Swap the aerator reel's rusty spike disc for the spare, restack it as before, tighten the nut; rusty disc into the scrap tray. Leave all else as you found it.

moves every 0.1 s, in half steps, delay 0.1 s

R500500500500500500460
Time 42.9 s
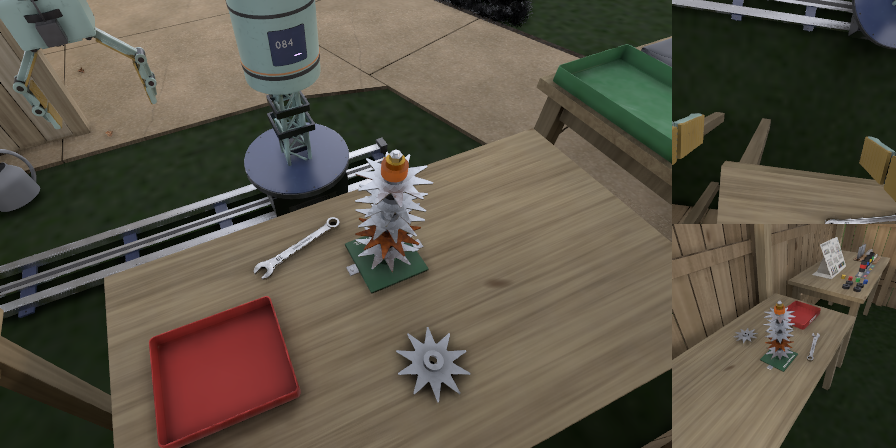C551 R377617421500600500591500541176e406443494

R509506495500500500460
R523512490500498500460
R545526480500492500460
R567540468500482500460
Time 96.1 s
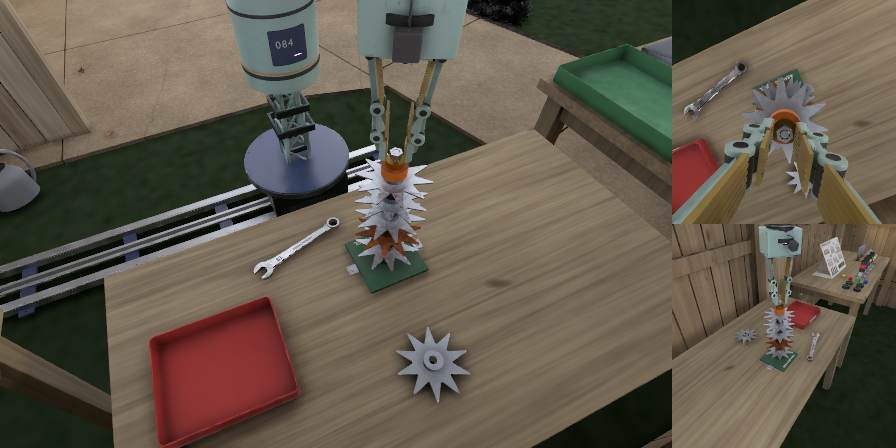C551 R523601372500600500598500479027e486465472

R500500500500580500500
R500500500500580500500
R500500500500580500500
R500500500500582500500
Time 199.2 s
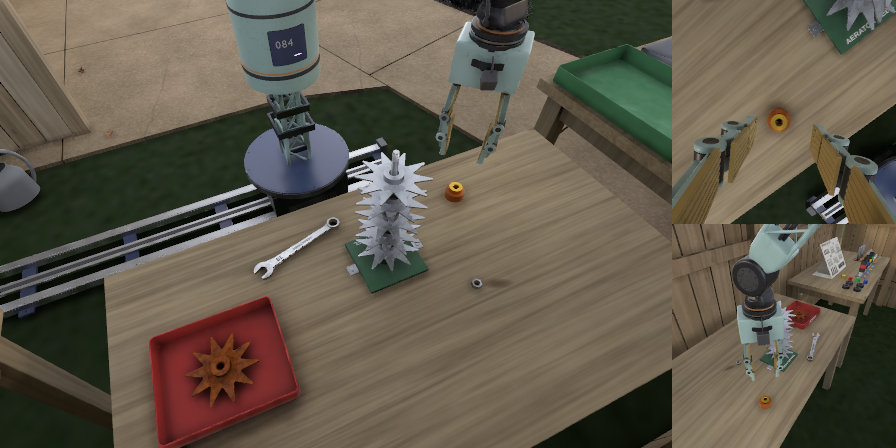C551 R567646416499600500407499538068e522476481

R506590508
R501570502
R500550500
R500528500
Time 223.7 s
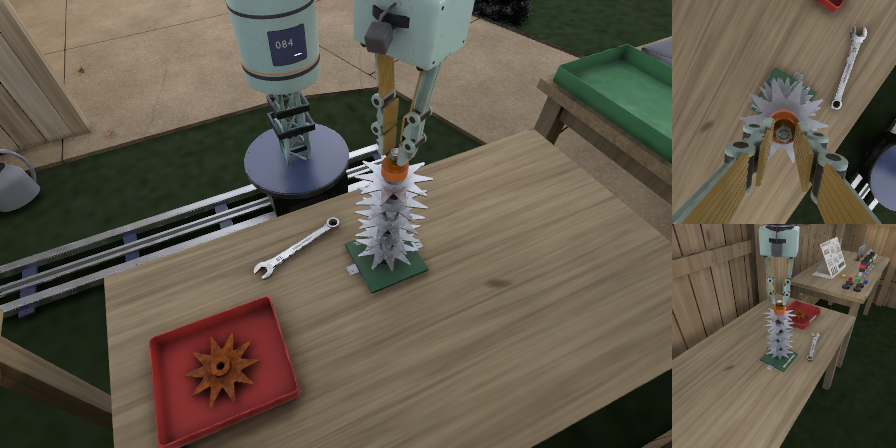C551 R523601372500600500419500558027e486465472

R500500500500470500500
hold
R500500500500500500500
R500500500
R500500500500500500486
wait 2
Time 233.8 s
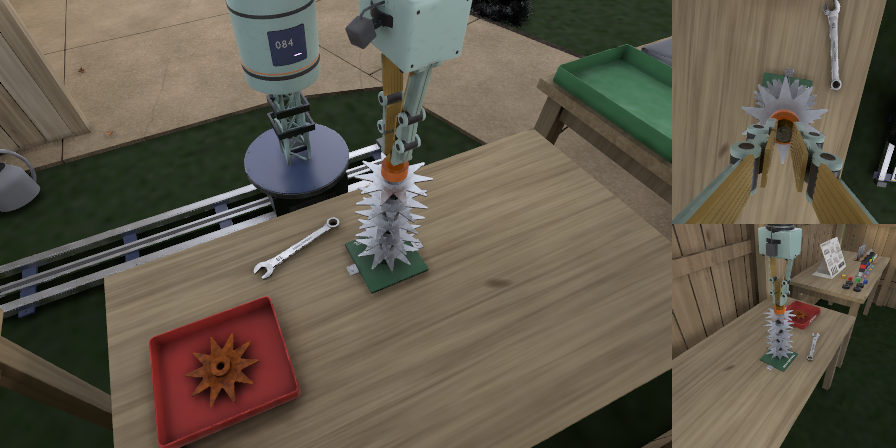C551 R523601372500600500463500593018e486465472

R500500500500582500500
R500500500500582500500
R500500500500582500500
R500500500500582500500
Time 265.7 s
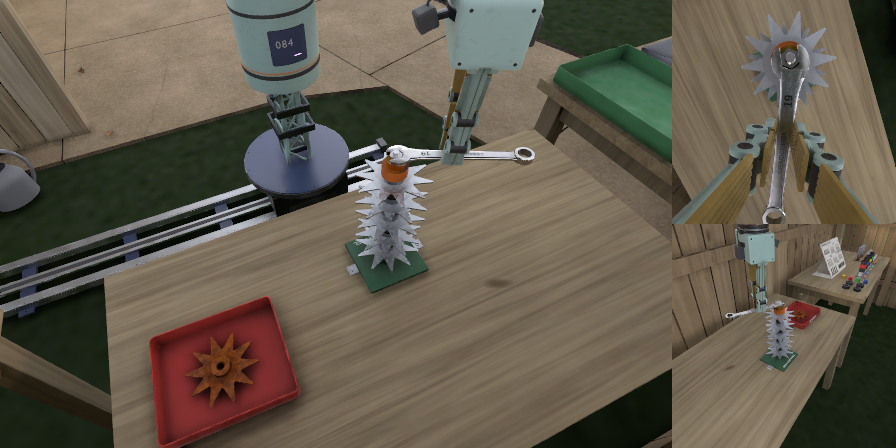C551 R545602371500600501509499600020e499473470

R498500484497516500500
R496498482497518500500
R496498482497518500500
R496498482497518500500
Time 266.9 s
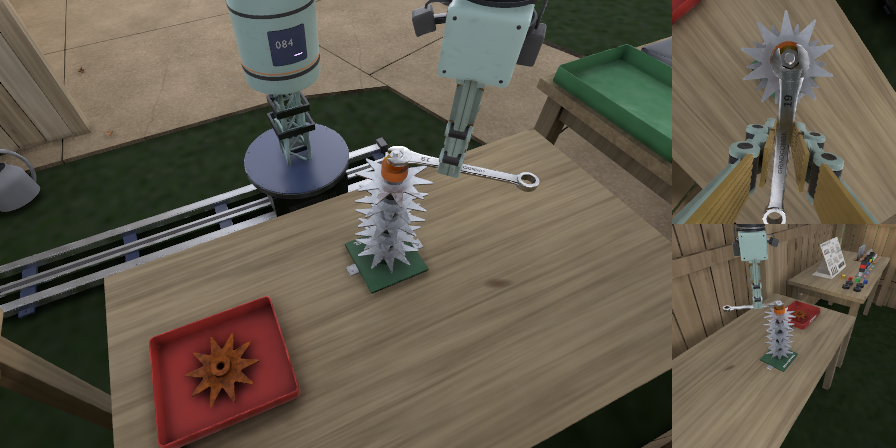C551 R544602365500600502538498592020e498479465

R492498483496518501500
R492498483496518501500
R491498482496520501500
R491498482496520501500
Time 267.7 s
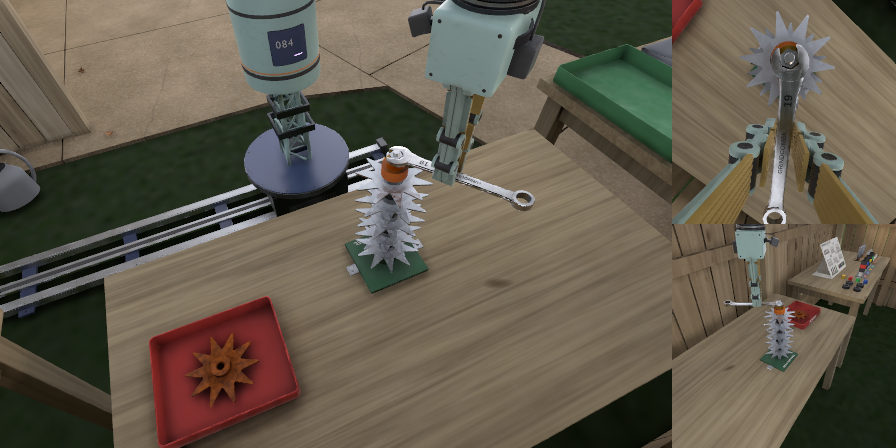C551 R542602361500600502557498582020e497482462

R488498484496520501500
R485500481496520501500
R486500478496522501500
R502500499500496500500
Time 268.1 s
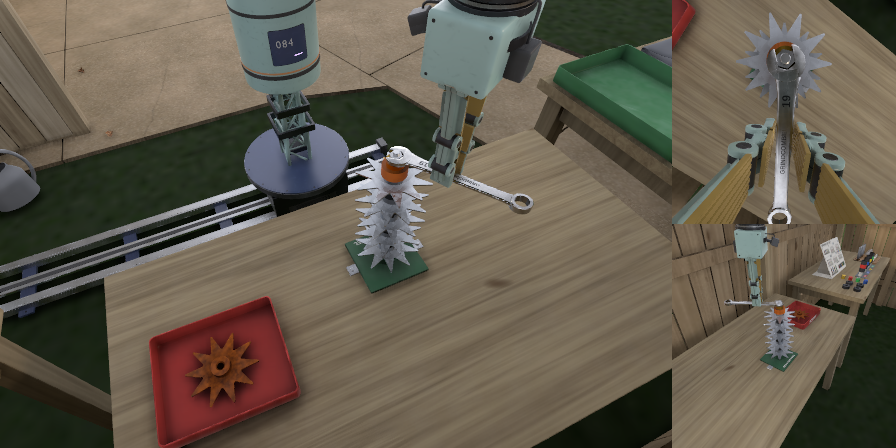C551 R542602360501600503563497577023e497483462

hold
hold
hold
R495500497
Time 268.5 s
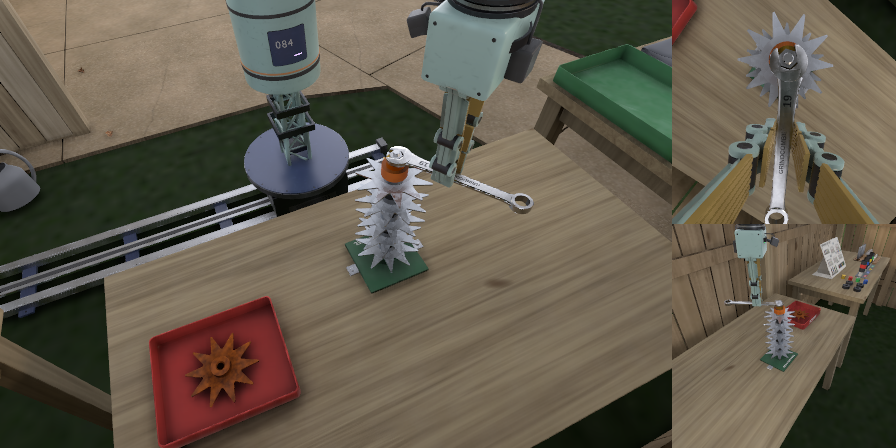C551 R542602360501600503559497581021e497483462

hold
R497500500498502501500
R501500504498494501500
R509500505498492501500
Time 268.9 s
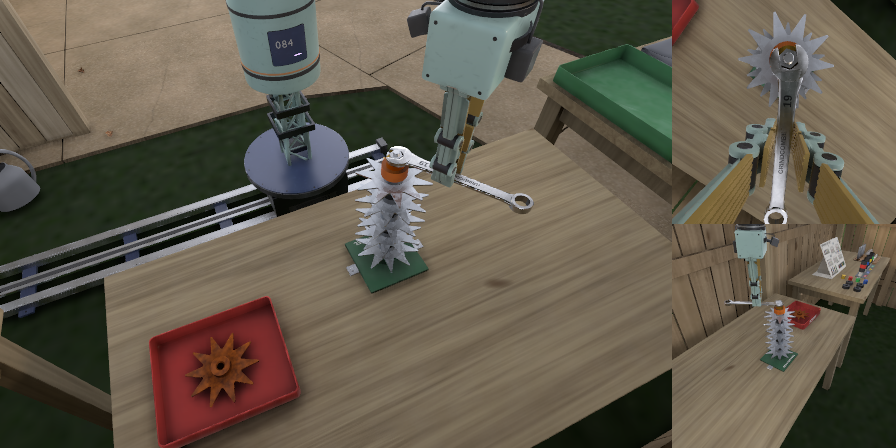C551 R542602361501600502557498582020e497482463

R521500501500498500500
R536498494
R548498490
R541492494500500500500
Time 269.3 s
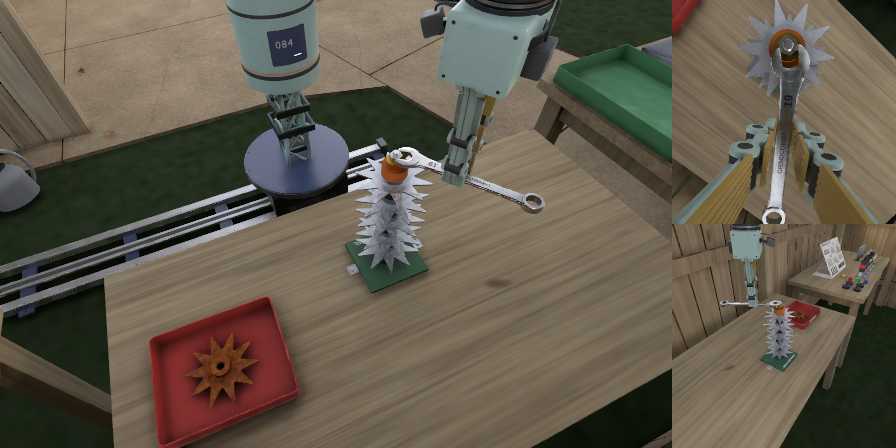C551 R547602359500600502555498583020e499484462

R514484499
R478472504499494498500
R446464512500488497500
R420464517500480497500
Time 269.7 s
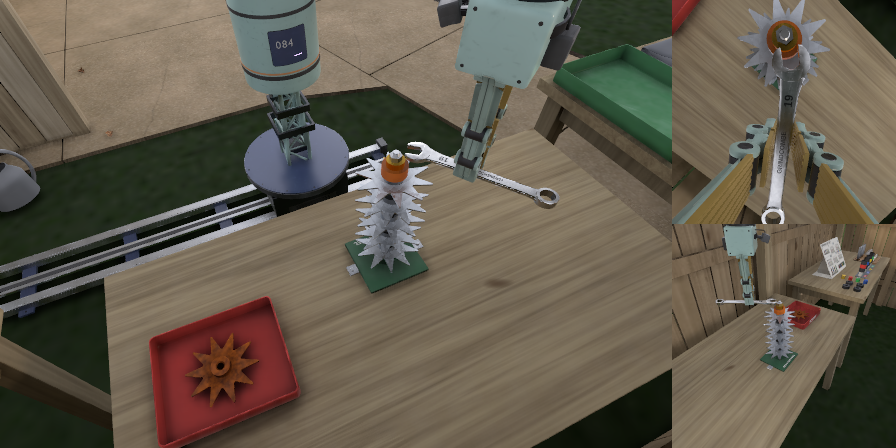C551 R546597360500600501551499586020e499482463

R405464521502470499500
R397466525501462502500
R396474523502458503500
R393480523502456503500
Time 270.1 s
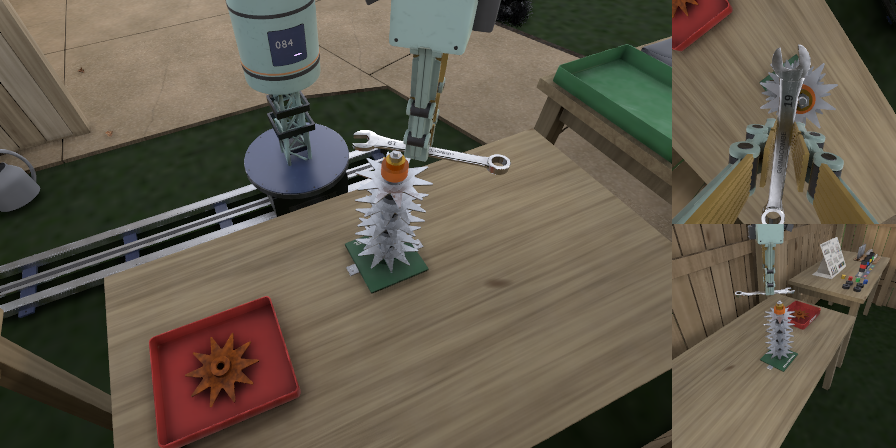C551 R527591364501600501531499595020e489470468

R393486523502458503500
R393494526502458503500
R393502526502458503500
R396514523502458503500
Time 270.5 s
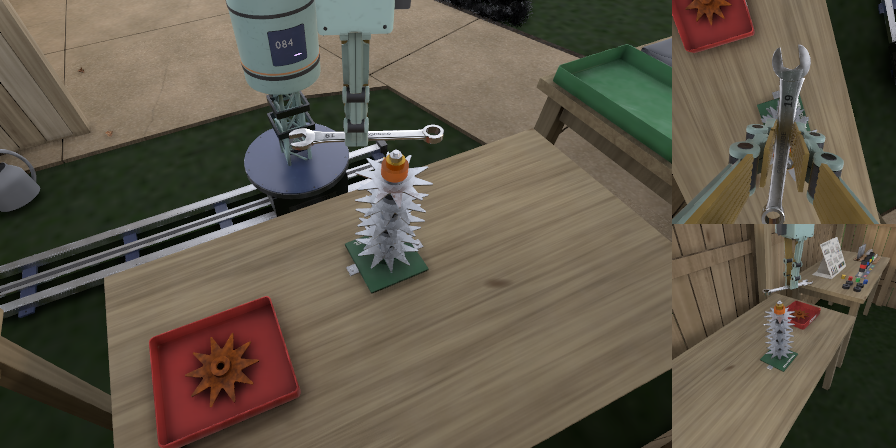C551 R501590370500600501495499600020e473458474

R398524522501458502500
R403540522501458502500
R412554521500458503500
R427572517500460503500
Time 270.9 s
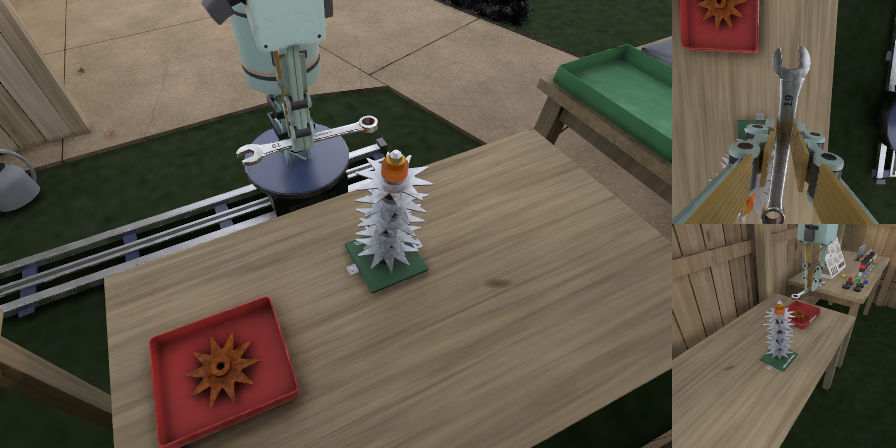C551 R482596374500600501467499594020e465455475

R441586513501464504500
R461598508501474504500
R479604506500484503500
R492608503498492501500
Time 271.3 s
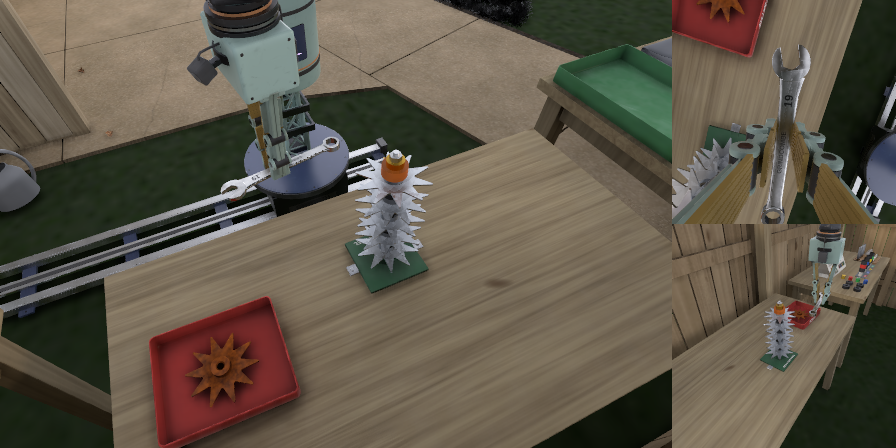C551 R470619377499600502445498583020e459462468

R498608501
R500608500
R501608502
R501608502
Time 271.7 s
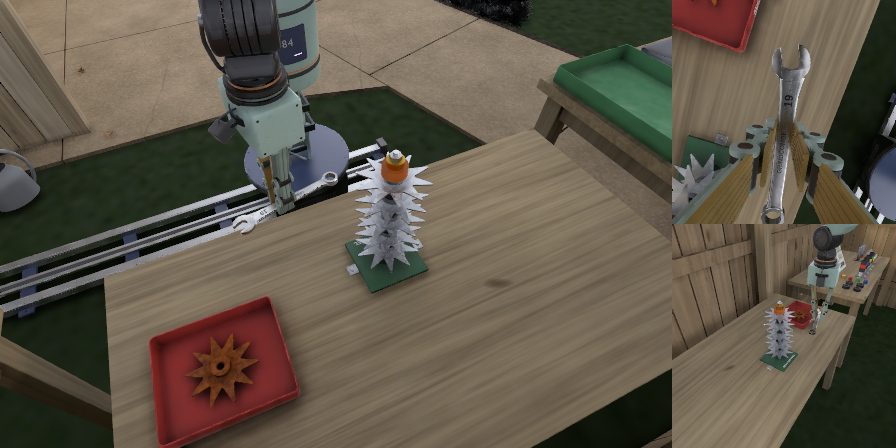C551 R470640377498600502443497582020e460471461

R502608499
R502606499
R502600499
R500584500
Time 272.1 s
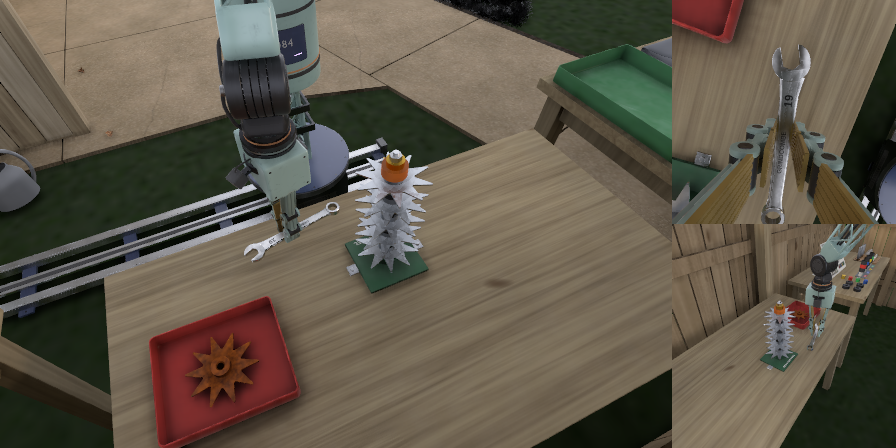C551 R470663377498600502443497582020e461485451

R500564500
R501544502
R501524502
R501514502
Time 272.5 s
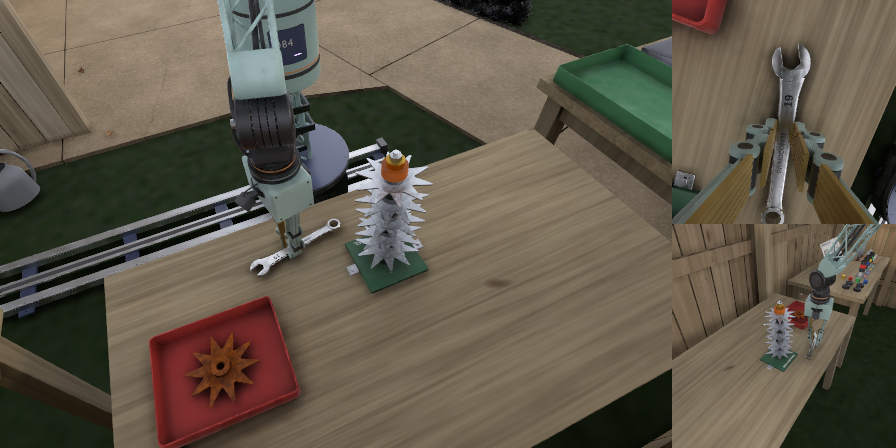C551 R470676377498600501444498583020e462495445

hold
hold
R500500500
hold
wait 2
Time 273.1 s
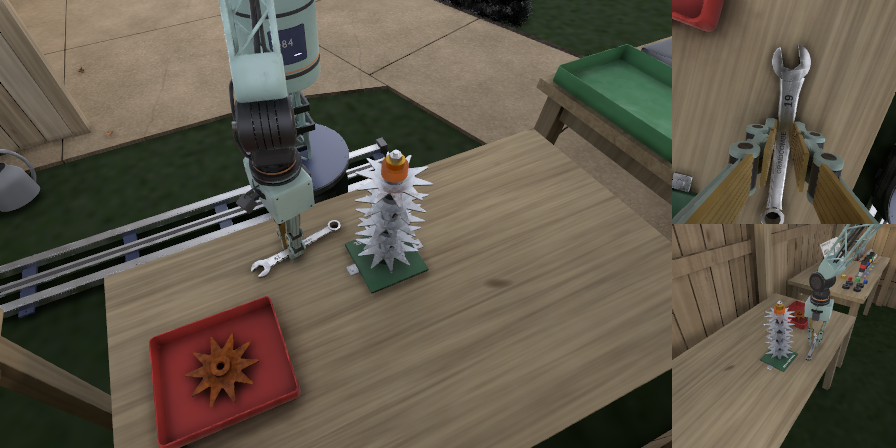C551 R470677377498600501444498583020e462496445

hold
hold
hold
hold
R500500500500500500530
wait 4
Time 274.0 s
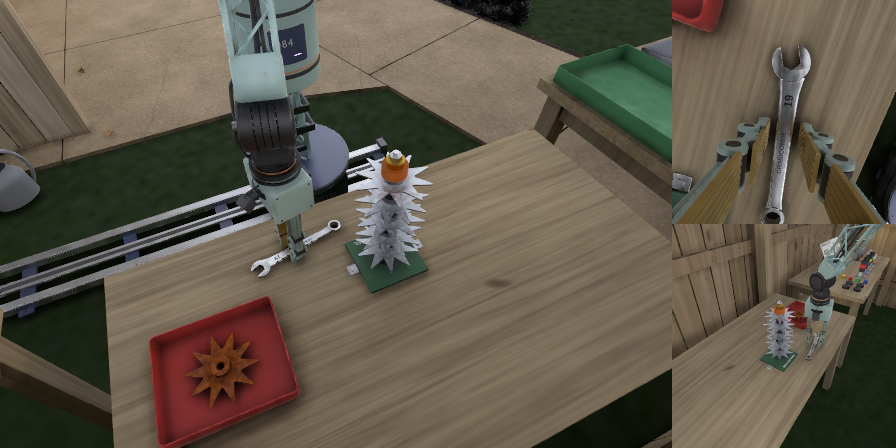C551 R470677377498600501444498583044e462496445

hold
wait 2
R502486499500500500540
R502468499
R501438504
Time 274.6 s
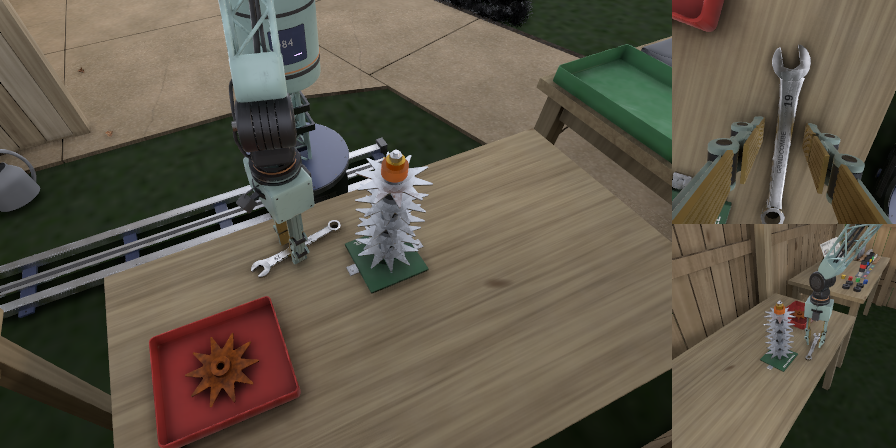C551 R470676377498600501444498583050e462496445

R499416511
R499402521
R496402531
R495406542
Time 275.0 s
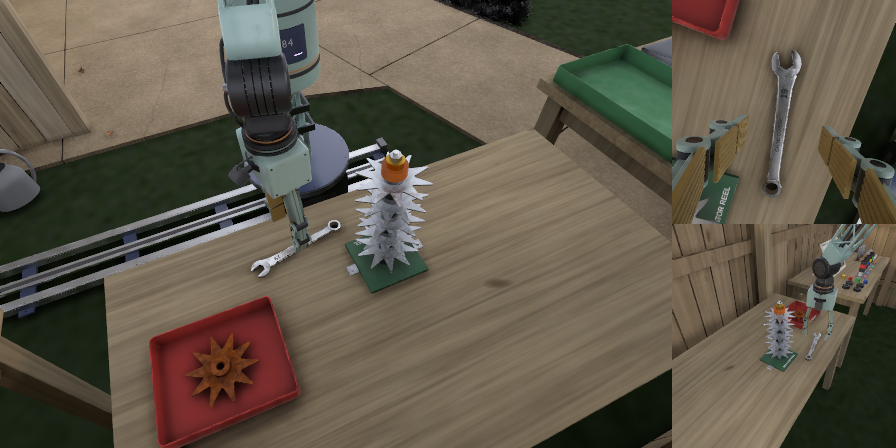C551 R470659380498600500444499583090e462483452

R492410552
R493420556
R493430556
R493448546
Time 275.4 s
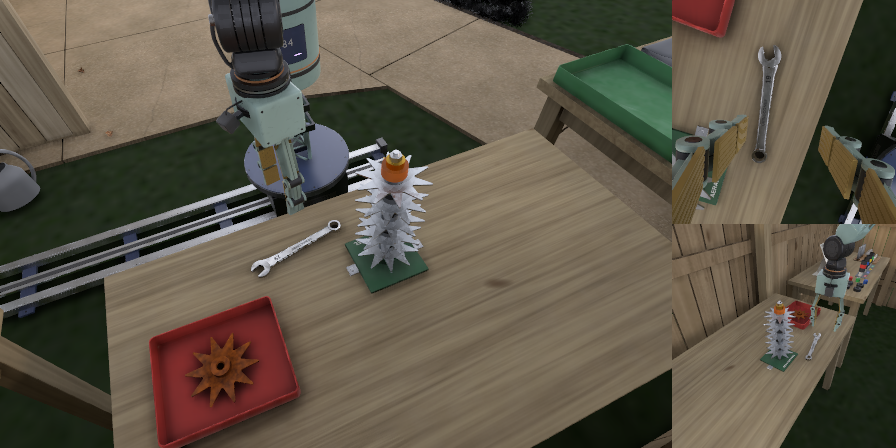C551 R469638391499600499444500583090e459461469

R495468532
R500488516
hold
hold
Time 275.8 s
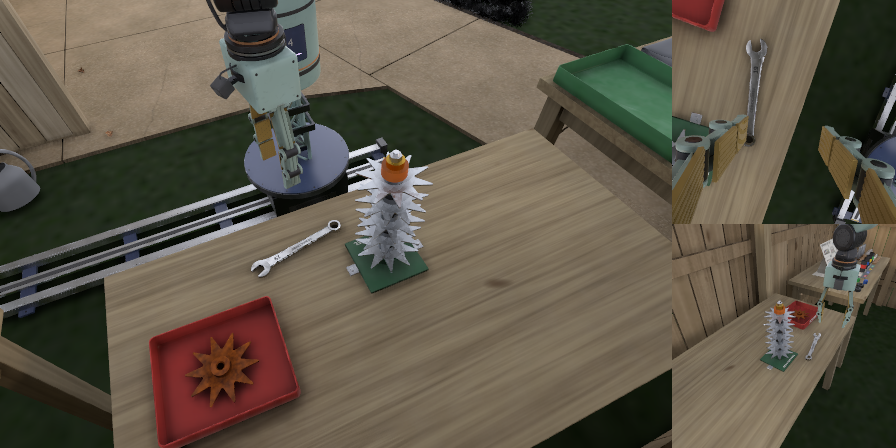C551 R468632397499600500444499583090e459457472

hold
hold
hold
R498500501
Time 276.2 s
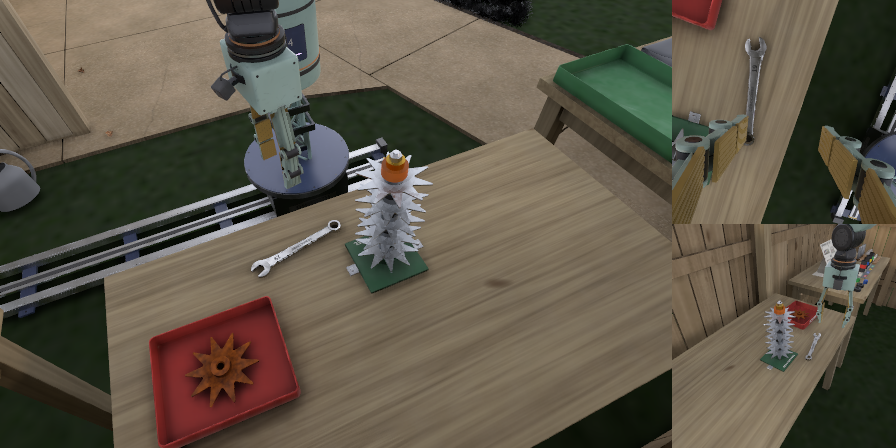C551 R468632397498600501444498583090e459458472

hold
hold
hold
hold
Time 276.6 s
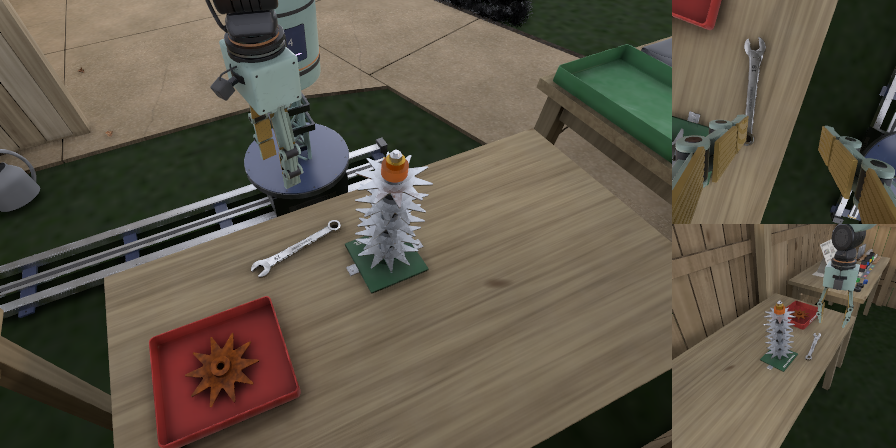C551 R468632397498600501444498583090e459458472

hold
hold
hold
hold
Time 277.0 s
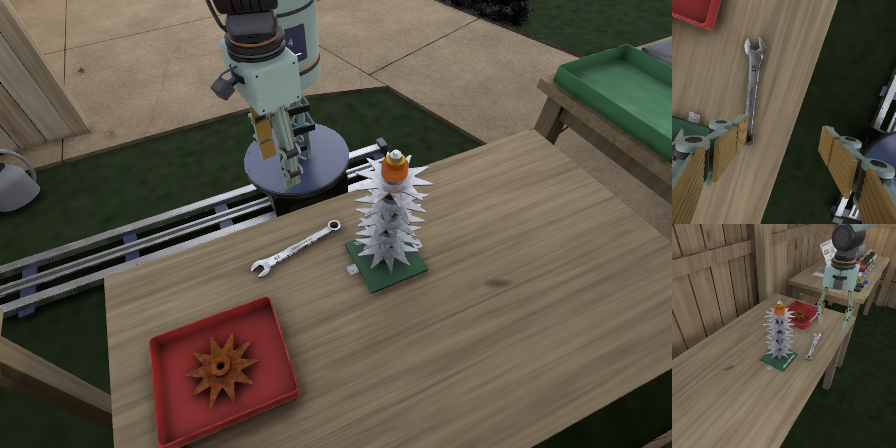C551 R468632397498600501444498583090e459458472

done
